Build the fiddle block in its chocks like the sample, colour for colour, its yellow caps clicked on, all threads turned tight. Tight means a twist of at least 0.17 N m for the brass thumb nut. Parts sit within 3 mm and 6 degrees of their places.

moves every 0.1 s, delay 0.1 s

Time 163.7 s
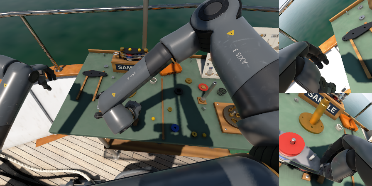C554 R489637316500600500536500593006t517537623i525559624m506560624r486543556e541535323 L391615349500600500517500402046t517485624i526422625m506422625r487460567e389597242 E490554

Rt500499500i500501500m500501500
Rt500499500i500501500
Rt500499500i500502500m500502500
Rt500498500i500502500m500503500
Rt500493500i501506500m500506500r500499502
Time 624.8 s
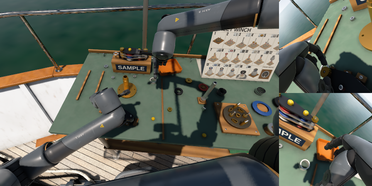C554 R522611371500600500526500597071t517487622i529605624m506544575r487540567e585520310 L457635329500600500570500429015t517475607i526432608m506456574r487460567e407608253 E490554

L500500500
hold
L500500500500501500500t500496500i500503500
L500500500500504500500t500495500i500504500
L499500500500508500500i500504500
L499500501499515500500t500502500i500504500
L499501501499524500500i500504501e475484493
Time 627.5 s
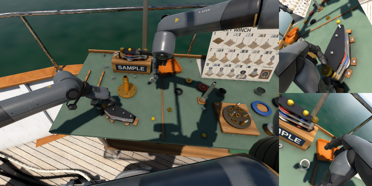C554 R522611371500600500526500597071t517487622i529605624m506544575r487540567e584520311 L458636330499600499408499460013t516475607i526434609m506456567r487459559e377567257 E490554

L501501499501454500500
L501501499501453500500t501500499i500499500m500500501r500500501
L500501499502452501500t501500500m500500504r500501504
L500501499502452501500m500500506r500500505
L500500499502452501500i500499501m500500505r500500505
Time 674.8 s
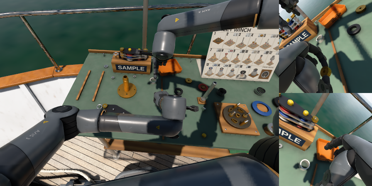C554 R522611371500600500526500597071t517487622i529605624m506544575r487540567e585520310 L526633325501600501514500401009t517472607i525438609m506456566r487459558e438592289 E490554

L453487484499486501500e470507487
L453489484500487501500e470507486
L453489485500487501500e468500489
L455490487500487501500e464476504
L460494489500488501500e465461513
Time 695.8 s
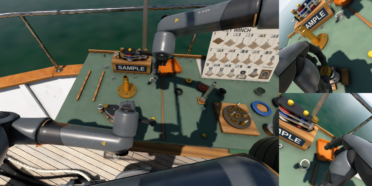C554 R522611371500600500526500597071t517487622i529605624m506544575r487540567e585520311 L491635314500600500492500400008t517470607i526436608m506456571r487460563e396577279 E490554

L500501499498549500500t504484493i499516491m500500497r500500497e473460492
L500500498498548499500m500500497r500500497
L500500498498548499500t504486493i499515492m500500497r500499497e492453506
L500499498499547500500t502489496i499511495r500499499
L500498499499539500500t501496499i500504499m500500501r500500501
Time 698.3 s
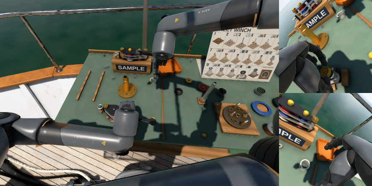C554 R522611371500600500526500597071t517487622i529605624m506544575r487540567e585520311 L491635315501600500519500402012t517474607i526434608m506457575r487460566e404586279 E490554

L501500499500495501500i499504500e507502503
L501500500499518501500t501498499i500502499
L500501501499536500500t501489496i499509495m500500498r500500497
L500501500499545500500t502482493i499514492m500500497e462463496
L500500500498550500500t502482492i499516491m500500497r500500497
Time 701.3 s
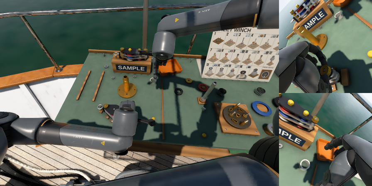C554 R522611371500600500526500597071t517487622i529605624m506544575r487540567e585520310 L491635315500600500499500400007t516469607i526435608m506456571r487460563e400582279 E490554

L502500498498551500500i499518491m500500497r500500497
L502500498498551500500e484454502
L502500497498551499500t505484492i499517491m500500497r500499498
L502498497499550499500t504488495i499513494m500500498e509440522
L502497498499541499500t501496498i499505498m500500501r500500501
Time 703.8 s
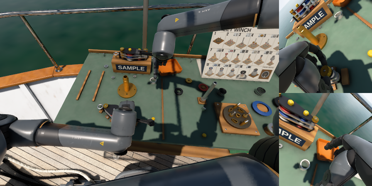C554 R522611371500600500526500597071t517487622i529605624m506544575r487540567e585520310 L491635314501600500516500401012t517474607i526434608m506456574r487460566e403586278 E490554

L501500499500494501500t500502500i499504500
L501501500500517501500t501498499i500503499r500500499e487485503
L500501500499534501500t501490496i499510495m500501497r500500497
L501501500498543500500t502483493i499514491
L501500499498547500500i499515491m500500497r500500497e464461493
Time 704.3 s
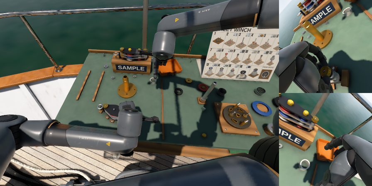C554 R522611371500600500526500597071t517487622i529605624m506544575r487540567e585520310 L491636314500600500514500401009t517472607i525438609m506456574r487460566e403586279 E490554

L501499499499549500500t503484493i499516490m500500497r500500497
L501499499498548499500i499516491m500500497r500500497
L501499499498548499500t504484493i499517491m500500497r500500497e482457500
L500498498499548499500t504486494i499515492m500500497r500500497
L501497498499547499500t503490496i499511495
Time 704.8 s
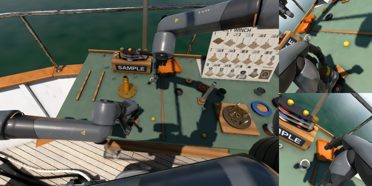C554 R522611371500600500526500597071t517487622i529605624m506544575r487540567e585520310 L492636314499600500433499426006t515469606i525438608m506456569r487460561e389566276 E490554

L501496500499539499500t501497499i499504499m500500501r500500501e513446523
Re500499500 L501496501500527499500t500501500i500500499m500500502r500500502e518452521
L500498500500505500500t500501500i500499500e504489505
L500499499500484501500t500502500i500499499
L499501497500467500500t500502501i500498500
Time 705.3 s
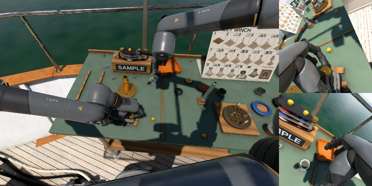C554 R522611371500600500526500597071t517487622i529605624m506544575r487540567e584520310 L492636313500600500404500473009t515471607i525436609m506456569r487460561e392545283 E490554

L498502498501456500500t501503499i500497499
L498502501501451500500t501501499e501552485
L499501502502451500500
L500500501502451501500i500501500e521541503
L500500500502451501500t502500501i500501501m500500506r500500505
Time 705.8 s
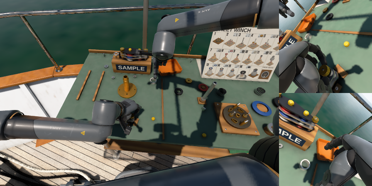C554 R522611371500600500526500597071t517487622i529605624m506544575r487540567e585520311 L491636314500600499448499414013t515474607i526433608m506456569r487460561e390571276 E490554

L499499500503451501500t502499500m500500505
L499499500503453500500t502495499i500504499m500500501r500499502e538537507
L500499499502460500500t501498500i500502500m500500501r500500502
L500499499501472501500r500500501
L500499500500494501500t501493498i500507497m500500499r500500499
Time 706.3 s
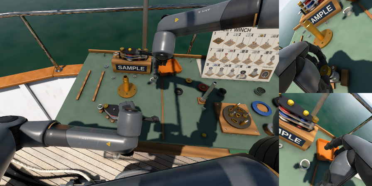C554 R522611371500600500526500597071t517487622i529605624m506544575r487540567e584520311 L491636314501600500529500404009t517472607i526435608m506456573r487460565e406590278 E490554

L500500500500516501500t502485494i499514493m500500497r500500497
L499500501500533500500t502482492i499516491e471472500
L500500500499542500500m500500497r500500497
L500501500498547500500t503482492i499517491m500500497r500500497
L500501500498548500500m500500497r500500497e467459492
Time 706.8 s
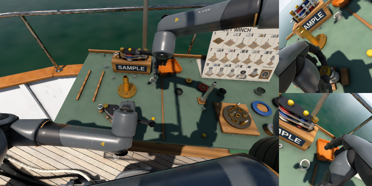C554 R522611371500600500526500597071t517487622i529605624m506544575r487540567e585520311 L491636314500600500498500400008t517470607i526436608m506456571r487460563e399583278 E490554

L500500499498548500500t504482492m500500497r500500497
L500500499498548500500
L501500499498548499500t504483492i499517491m500500497r500499497e492453508
L501499498498547499500t503488495i499513494m500500498r500499499
L501498499499539500500t501496498i500505498m500500501r500500501
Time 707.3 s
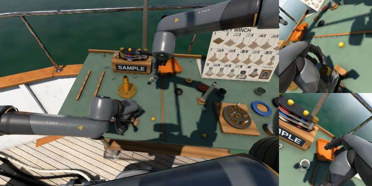C554 R522611371500600500526500597071t517487622i529605624m506544575r487540567e585520310 L492636314500600500421500439007t516470607i526436608m506456566r487459559e388561277 E490554

L501497500500529500500t500501500i500499500
L500497500500515500500t500501500
L500497500500505500500t500502500i500498500
Lt500502500i500497500
Li500498500
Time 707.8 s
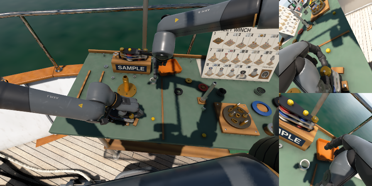C554 R522611371500600500526500597071t517487622i529605624m506544575r487540567e584520311 L492636313500600500402500480010t516472608i526434609m506456567r487459559e393542285 E490554

Lt501502500m500500502r500501502
L501500500500501500500m500500505r500501505
L501500500500500500500m500500506r500500505
L500501500500491501500t501501500i500499500r500500504
L499502499500479501500m500500503
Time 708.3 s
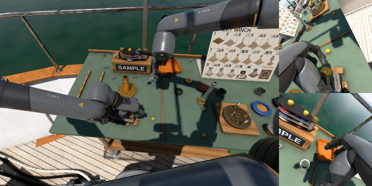C554 R522611371500600500526500597071t517487622i529605624m506544575r487540567e584520310 L492636313500600500402500480013t516474607i526433609m506457572r487460564e394542285 E490554

L499503498500466500500r500500502
L499502499501456500500e490554479
L499501500502452500500
L500500500502452500500
L501501500502452500500e521542502
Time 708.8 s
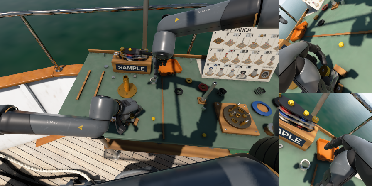C554 R522611371500600500526500597071t517487622i529605624m506544575r487540567e585520311 L492636314500600499434499425015t517475607i526432609m506457575r487460567e389566276 E490554

L501500500502452501500
L500500500502451501500t500497499i500502499r500500499
L500500499502453501500t500498500i500502500r500499500e539537507
L500500498501461501500t500496500i500505500
L501500498501473501500t500501501r500500501
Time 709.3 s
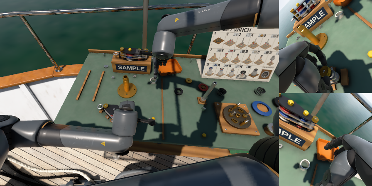C554 R522611371500600500526500597071t517487622i529605624m506544575r487540567e585520310 L491636315501600500517500401012t517474607i526433608m506457575r487460566e403587278 E490554

L501500499500495501500t500502500i499505500
L501500501499517501500t501498499i500503499e486485503
L500501501499535500500t501490496i499509495m500500498r500500497
L500501500499545500500t502482493i499514491m500500497
L500500499499549500500t502482493i499515491m500500497r500500497e462459494
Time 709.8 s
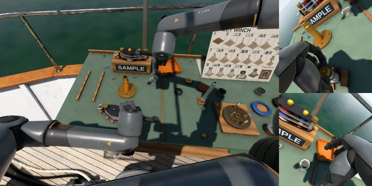C554 R522611371500600500526500597071t517487622i529605624m506544575r487540567e584520310 L491636314500600500505500400008t517472607i525438608m506456574r487460565e399583277 E490554

L500499500498551500500t503482493i499517491m500500497r500500497
L500499500498551500500m500500497r500500497
L500498501498550499500i499516492m500500497r500500497e483454501
L500498501499550499500t503486494i499514493m500500497r500500497
L500497501499549499500t502491496i499509495e507441521
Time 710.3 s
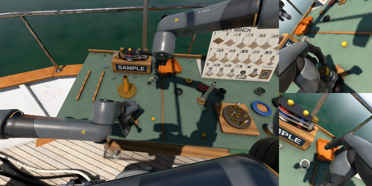C554 R522611371500600500526500597071t517487622i529605624m506544575r487540567e584520311 L492636314499600500430499429006t516470607i525439608m506456569r487460561e389565277 E490554

L501496501499541499500t501497499i500504499m500500501r500500501
L501495502500528499500t501501500i500500499m500500502r500500502e525445524
L501496502500506499500t500501500i500499499e506484506
Re498499501 L500499500500484500500t500502500i500499499e486528486
L498502497500466500500t500502499i500498499
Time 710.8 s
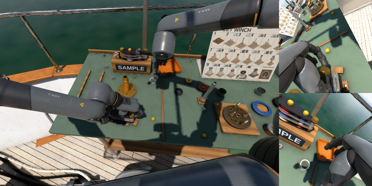C554 R522611371500600500526500597071t517487622i529605624m506544575r487540567e584520310 L492636313500600500402500479009t516472608i525437609m506456569r487460561e393542285 E490554

L497502498501455500500t500503500i500497500
L498502500501450500500t500501500e498555482
L499502502502449501500i500499500
L500501502502450501500
L500500500502450500500t502500500m500500506r500500505e528541506
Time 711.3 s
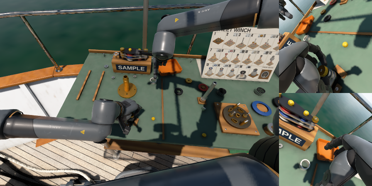C554 R522611371500600500526500597071t517487622i529605624m506544575r487540567e584519311 L492636314500600499446499416013t516474607i526433608m506456569r487460561e390570276 E490554

L499500499502450500500i500500501
L499500499502452501500t501497500i500499500r500500504
L500500498501460501500t500498500i500502500m500500501e537532504
L501500498501472501500t501493498i500507497m500500497r500500498
L501501499500495501500t501488496i499512495r500500497
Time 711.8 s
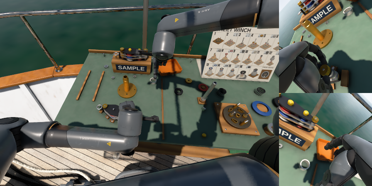C554 R522611371500600500526500597071t517487622i529605624m506544575r487540567e584519311 L491636315501600500530500404011t517472607i526432609m506456575r487460566e407591278 E490554

L500501500499517501500t502483492i499516491m500500497r500500497
L500500500499535500500t502486494i499514493m500500497r500500497e470471501
L500501500499545500500t503488495i499512495m500500497r500500497
L500501500498549500500t504486494i499514493m500500497r500500497
L501501500498550500500t504484493i499516492m500500497r500500497e468458493
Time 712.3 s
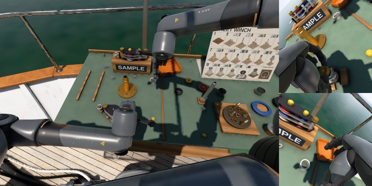C554 R522611371500600500526500597071t517487622i529605624m506544575r487540567e584519311 L491636315500600500496500400007t516469607i526435608m506456570r487460562e399583278 E490554

L501501500498551500500t504483492m500500497
L501500499498551500500m500500497r500499498
L501500499498551499500t505484492m500500497r500499498e494449511
L502499500499548499500t503488494i499512494
L502497501500540499500t501496498i500504498m500500501r500501501
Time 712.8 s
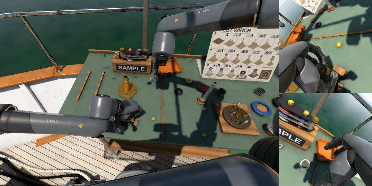C554 R522611371500600500526500597071t517487622i529605624m506544575r487540567e584520311 L492636314500600500417499444007t516469607i526436608m506456565r487459558e388560278 E490554

L502496502500530499500t500501500i500499500m500500502e526442526
L501496502500517500500
Lt499501500i500497500
Lt499502500
hold
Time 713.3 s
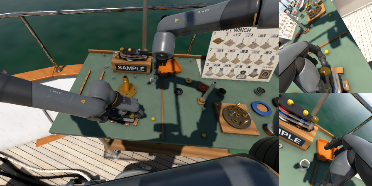C554 R522611371500600500526500597071t517487622i529605624m506544575r487540567e584519310 L492636313500600500401500487010t516471608i526434608m506456566r487460559e396538287 E490554

Lt500501500
Lt501502500m500500504r500500504
L501500501t502502500m500500506r500500505
L501500502500501500500t502502500i500499501m500500506r500500505
L500501501500496500500m500500504r500500504
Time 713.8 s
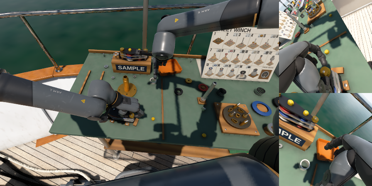C554 R522611371500600500526500597071t517487622i529605624m506544575r487540567e584519310 L492636313500600500401500487013t516474607i526433608m506457570r487460562e397537288 E490554

L499502499500485500500m500500503
L499503498500471500500
L498503498500459501500r500500501
L498502499501452500500e492560477
L500501500502450500500
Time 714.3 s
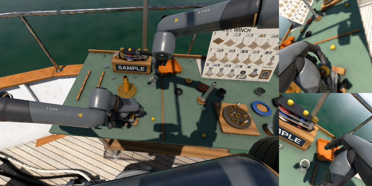C554 R522611371500600500526500597071t517487622i529605624m506544575r487540567e584519310 L492637314499600499413499450014t517475607i526432609m506457575r487460566e389557279 E490554

L502500501502449500500
L501500501502450500500e524543503
L500500500502450501500t500499500i500502499
L500500499502450501500t501496499i500504498m500500498r500500498e540540509
L501500498502455501500t500495500i499505500m500499500r500499500
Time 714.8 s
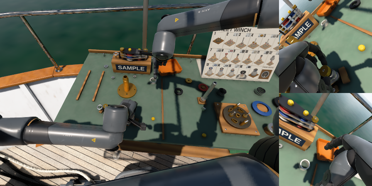C554 R522611371500600500526500597071t517487622i529605624m506544575r487540567e584519310 L491636315501600499488499401014t517475607i526432609m506457575r487460567e397581277 E490554

L501500498502464501500t500498501m500500501r500500501
Lt501497499i500503499m500500501r500500501
L501500499499505501500t502489495i499509495m500500497r500500497e497494504
L500501500499526501500t503483492i499515491m500500497
L500500501499540501500m500500497r500500497
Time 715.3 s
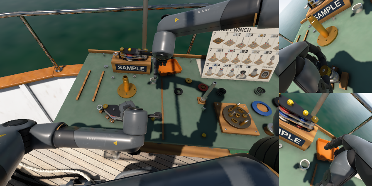C554 R522611371500600500526500597071t517487622i529605624m506544575r487540567e584519310 L491636315501600500534500406008t517471607i525437608m506456574r487460566e408592278 E490554

L500500500498546500500t503482492i499517491m500500497r500500497e463462495
L501500500498548500500t502482492m500500497
L501500500498549500500m500500497r500500497
L501500499498549500500m500500497r500500497e478458498
L501499499499549499500t503484493i499516492m500500497
